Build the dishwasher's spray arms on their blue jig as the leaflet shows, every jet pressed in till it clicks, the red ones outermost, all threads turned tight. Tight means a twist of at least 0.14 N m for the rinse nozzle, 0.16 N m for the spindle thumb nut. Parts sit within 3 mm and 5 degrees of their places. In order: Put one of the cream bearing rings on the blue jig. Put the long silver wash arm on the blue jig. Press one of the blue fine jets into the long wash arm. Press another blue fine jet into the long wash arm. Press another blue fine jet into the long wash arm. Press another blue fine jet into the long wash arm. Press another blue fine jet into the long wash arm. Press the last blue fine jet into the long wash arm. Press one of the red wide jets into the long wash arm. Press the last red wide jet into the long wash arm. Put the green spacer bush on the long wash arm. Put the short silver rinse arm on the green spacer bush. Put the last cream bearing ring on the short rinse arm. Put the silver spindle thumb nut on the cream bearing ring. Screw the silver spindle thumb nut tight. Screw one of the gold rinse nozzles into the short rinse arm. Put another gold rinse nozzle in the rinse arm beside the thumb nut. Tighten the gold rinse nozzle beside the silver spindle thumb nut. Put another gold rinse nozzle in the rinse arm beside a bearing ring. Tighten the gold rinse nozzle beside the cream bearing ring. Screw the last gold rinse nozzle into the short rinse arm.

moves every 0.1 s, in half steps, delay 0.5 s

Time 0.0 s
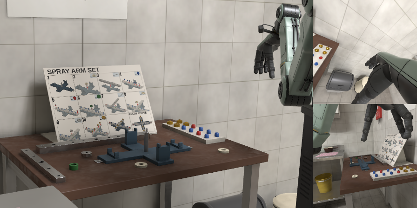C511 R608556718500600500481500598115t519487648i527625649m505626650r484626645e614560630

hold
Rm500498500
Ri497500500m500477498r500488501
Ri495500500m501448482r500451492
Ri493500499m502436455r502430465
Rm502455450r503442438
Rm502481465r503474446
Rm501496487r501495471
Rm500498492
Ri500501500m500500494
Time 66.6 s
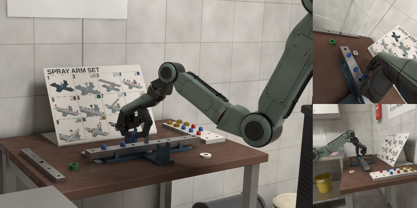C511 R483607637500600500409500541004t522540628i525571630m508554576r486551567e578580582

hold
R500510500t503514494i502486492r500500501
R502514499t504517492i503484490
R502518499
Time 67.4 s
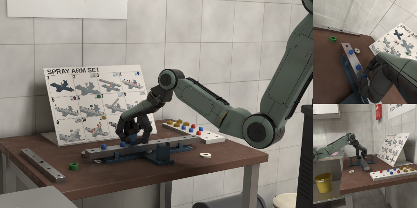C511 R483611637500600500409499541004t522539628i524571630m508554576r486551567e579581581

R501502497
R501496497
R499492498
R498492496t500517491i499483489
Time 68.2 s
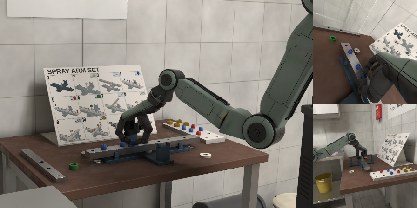C511 R483611637500600500409500541004t524540628i528570631m508554576r486551567e579581581

hold
R499500498
R499504498t502517490i499482488
R499504498
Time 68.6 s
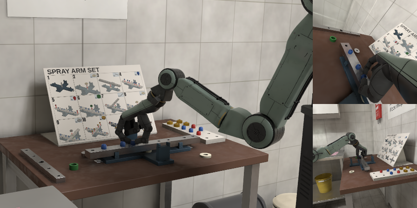C511 R483611637500600500409500541003t524540629i529570631m508554576r486551567e579581581

hold
hold
Rt502513494i500485491
Rt501505498i500495497
Rt501500500i501500500
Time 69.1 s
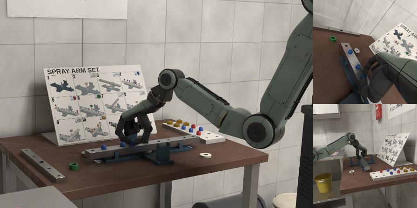C511 R483611637500600500409500541003t524540628i528570631m508554576r486551567e579581581

Rt500499500i501501500
Rt500499500
Rt500499500i500501500
Rt500497500i500503500
Rt500494500i499508499m500499504r500499504
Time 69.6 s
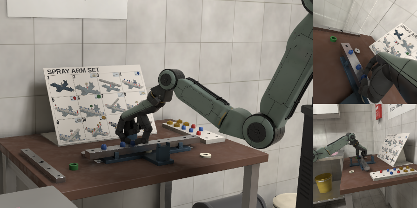C511 R483611637500600500409500541004t523539628i526570631m508554576r486551567e579581581

Rt499494500i497507499m500500507r500499506
Rt499498501i497504500m500500507r500499506
Rt500502500i498500500m500500507r500499507
Rt500502500i499499500m500499506r500499506
R500494500m500499505r500499505
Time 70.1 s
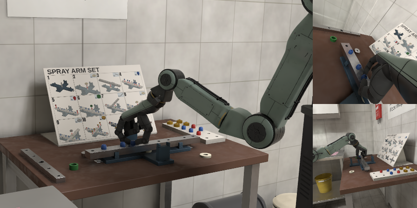C511 R483611637500600500409500541008t523537628i527573631m508554576r486551567e579581581

R500476500
R501456502
R504436507500498500500
R514428518
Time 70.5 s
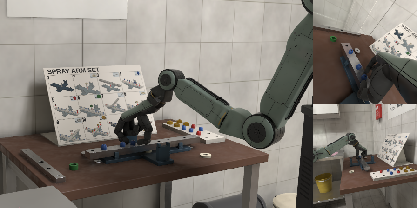C511 R483611637500600500409500541015t522533629i524579631m508553584r486550575e579581581

R533446546500498500500
R553474574499496498500
R562492587497494499500
R564498588500494500500
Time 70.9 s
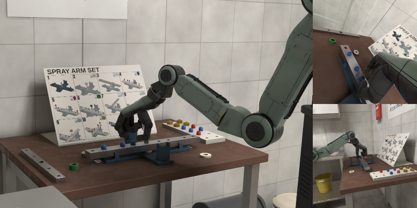C511 R483606637500600500409500541013t522534628i524579630m508552589r486549579e578580582

R564500586500494500500
R562500587500494500500
R564500588500494500500
R564500586502494499500
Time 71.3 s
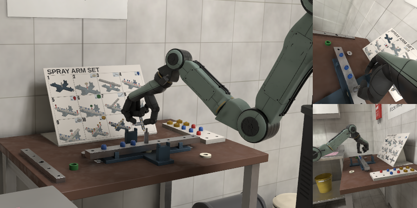C511 R490595646500600501408500539013t522534628i524579630m508552589r486549579e577578588

R564500586501496497500
R564500586499496498500
R562500587500494500500
R562498587502494499500
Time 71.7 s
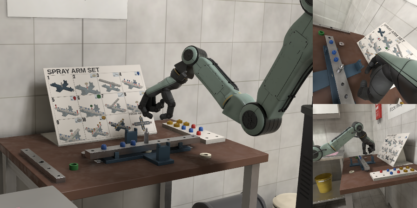C511 R504595666499600500406500534013t522534628i524579630m508552589r486549579e580576598

R564498586502494499500
R562502583
R553520571500496500500
R540538554
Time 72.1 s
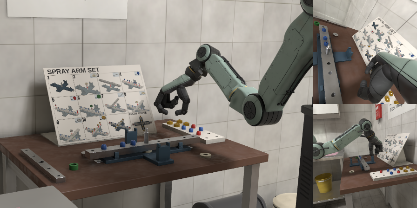C511 R518595685500600499405500530013t522534628i524579630m508552589r486549579e584571610

R520544530503498501500
R505540509
R499524498
hold
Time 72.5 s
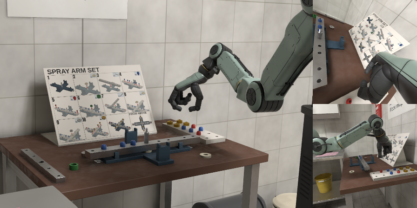C511 R532595704500600499403500526013t522534628i524579630m508552589r486549579e588563623

hold
hold
hold
R500518500
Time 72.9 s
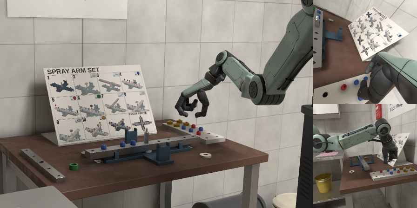C511 R538604712500600499403500524013t522534628i524579630m508552589r486549579e591559628

R500536500
R500544500
R500544500500502500500
R502538499
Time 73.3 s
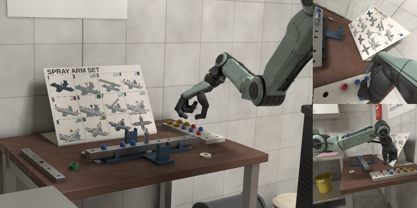C511 R537605712500600500403500524013t522534628i524579630m508552589r486549579e591560627

R502528499
R500514500502500499500
hold
hold
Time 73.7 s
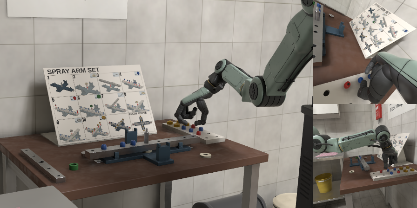C511 R537612712500600500403500524013t522534628i524579630m508552589r486549579e591560627

hold
Rt500503500i500497500
Rt500504500i500495500
Rt500504500i500495500
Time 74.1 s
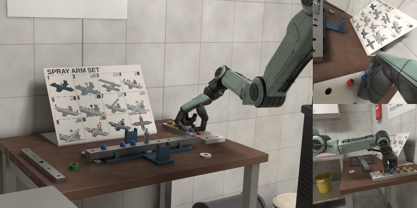C511 R537618712500600500403500525013t522534628i524579630m508552589r486549579e591561626

Rt500503500i501495500
Ri501495500
Rt500499500i500498500
Rt500501498i500497498m500500499r500500499
Rt501505497i501494497m500500496r500500496
Rt501509496i502492496
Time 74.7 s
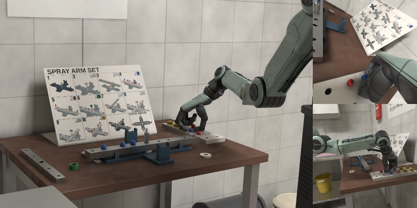C511 R537618712500600500403500525007t522537629i524574631m508552589r486549579e591561626

Rm500500496r500500496
Rt501510496i501491496m500500496r500500497
Rt501510497m500500496r500500497
Rm500500496r500501497
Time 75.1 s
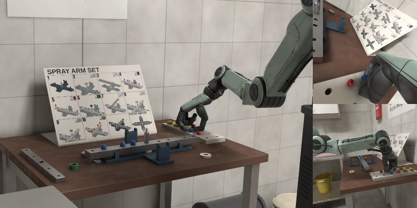C511 R537618712500600500403500525006t522537628i524571631m508552589r486549579e591561626

Rm500500496r500501497
hold
R500494500i502490495m500501497r500501497
R500484500
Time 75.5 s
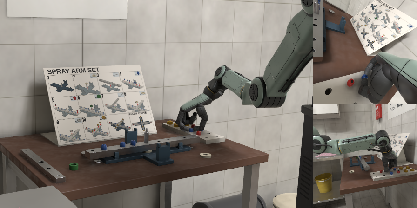C511 R537618712500600500403500525004t522539627i525570630m508553584r486549574e591561626

R498472496
R495464491500502500500m500501499r500501499
R486468473500510500500
R474480450500518500500
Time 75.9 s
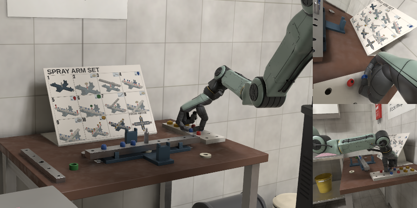C511 R537618712500600500403500525003t522539628i524570630m508553579r486550571e591561626

R464490431498524501500
R458490420500530500500
R454488413499532498500
R452488410497532499500
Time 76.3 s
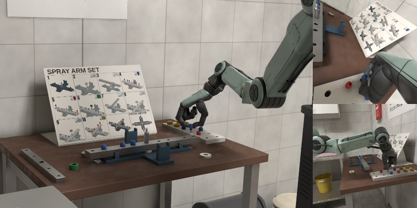C511 R537612711500600500403500525004t522539628i524570630m508554577r486551568e591561625

R452488410500532500500
R452488410500532500500
R455488411500532500500
R453488412498534501500
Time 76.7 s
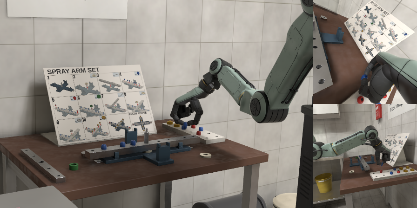C511 R530608697500600501409500542004t522539628i524570630m508554576r486552568e589572611

R453488412497532499500
R455488415499530498500
R461492426500528500500
R474504450498518501500
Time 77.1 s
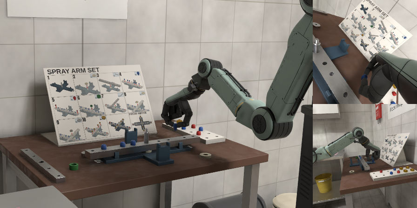C511 R519605677500600501423500564004t522539628i524570630m508554576r486552568e588580594

R487514475498508501500
R495512491
R499504498499500498500
hold
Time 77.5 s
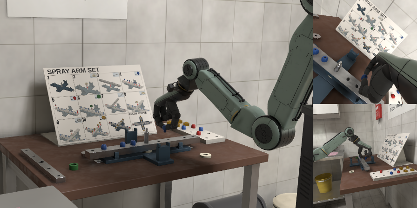C511 R510602658500600501441500581004t522539628i524570630m508554576r486552568e586583582

hold
hold
R501502502
R499512503
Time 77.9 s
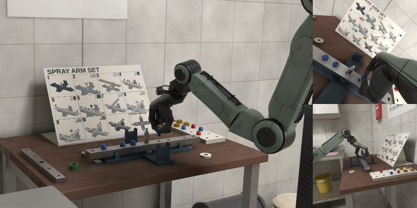C511 R506604651500600500449500586004t522539628i524570630m508554576r486552568e586583578

R498522501
R497526499
R499524498501500502500
R500520500
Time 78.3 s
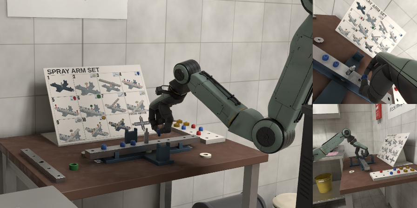C511 R506604651501600500449500586004t522539628i524570630m508554576r486552568e586583578

R502518499
R500510500
R500504500
hold
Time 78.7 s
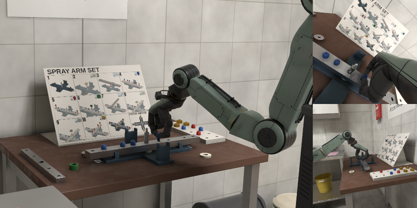C511 R505609651501600500449500586004t522539628i524570630m508554576r486552568e586583578

hold
R500508500t503514494i503486492
R500514500t503517492i503483490
R500518500i503483490
R497520499
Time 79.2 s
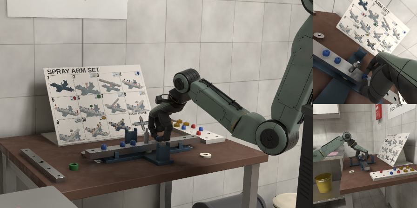C511 R505611651500600500449499586004t522539628i524570630m508554576r486552568e588584577

R497520499i500482490
hold
R500510500
R500502500
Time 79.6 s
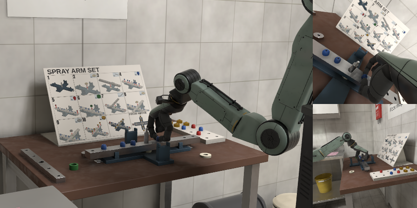C511 R506612651499600501449499586004t522539627i528570630m508554576r486552568e588584576

R500496500
R500490500t503518492i502483490
R500490500
R500492500
hold
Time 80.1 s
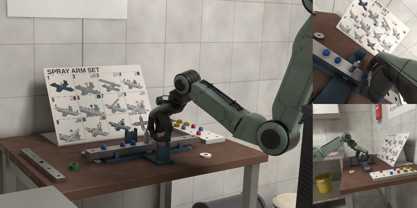C511 R505612651499600501449499586005t521539627i526570630m508554576r486552568e588584576

hold
hold
R500502500
R500506500
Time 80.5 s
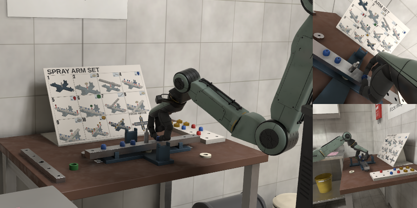C511 R505611651500600500449500586004t521539628i526570631m508554576r486552568e588584577

hold
hold
Rt503515493i501486491
Rt501506498i500494497
Rt501500500i501500500
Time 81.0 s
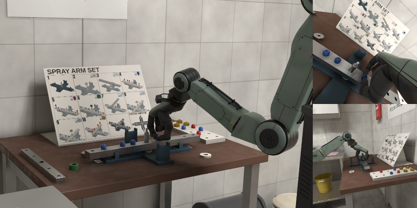C511 R505611651500600500449499586004t521539628i526570631m508554576r486552568e588584577

R500500500t501499500i501501500
Ri501501500
Rt500499500i500501500
Rt500497500i500502500
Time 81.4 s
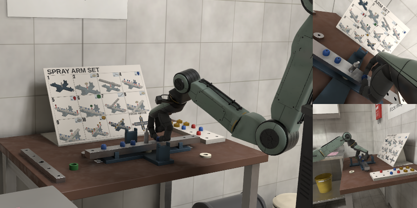C511 R505611651500600500449499586004t520539628i525570631m508554576r486552568e588584577

Rt501493500i499508499m500499503r500499503
Rm500499507r500499506
Rt501498500i498505499m500500507r500499506
Rt501502500i499501500m500500507r500499506
Rt501503500m500499506r500498505
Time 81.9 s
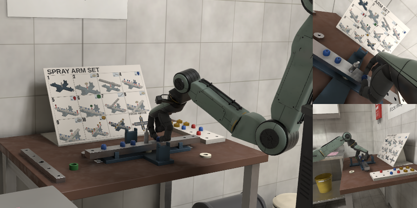C511 R505611651500600500449500586007t520537628i526572631m508554576r486552568e588584577

R500498500m500499505r500498505
R503482501i499499500r500499503
R506466508500502500500m500500502
R523472535500510500500
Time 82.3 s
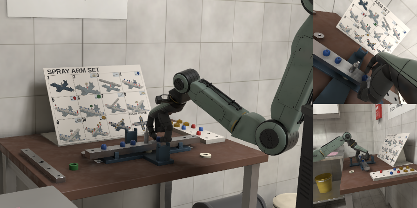C511 R505611651500600500449500586016t521531628i524579630m508553582r486550573e588584577

R542486564499518498500
R552496581497520499500
R555494587500522500500
R556496586502522499500
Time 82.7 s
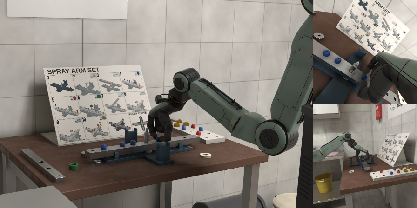C511 R505610651500600500449499586013t522534628i524579630m508553589r487548579e587584577

R555494584502522499500
R555494584500524500500
R555494584502524499500
R556494586502522499500
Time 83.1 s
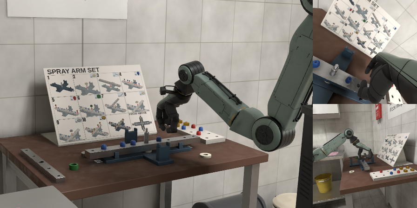C511 R513606663500600499458500591012t522534628i523578630m508552590r487548579e586582582

R556494586502522499500
R556494586502522499500
R554494582502522499500
R552494581502522499500
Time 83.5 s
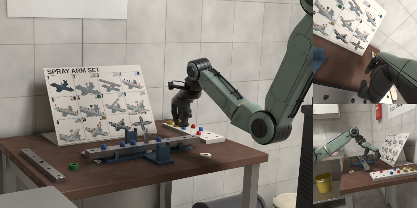C511 R526605682500600499475501597012t522534628i523578630m508552590r486548579e586580591

R548496574502520499500
R534506552502514499500
R517514527503508501500
R505512509
